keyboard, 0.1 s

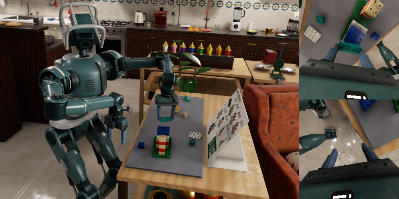R -140 725 1195, 1 100 0, 84 0 -54, 75. L 105 652 1303, 0 100 0, -98 0 -20, 62. Base. Camera 811, 1 39 92, 100 -3 0

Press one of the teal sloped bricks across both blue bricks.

L> a2 f4 s2 e4 x10
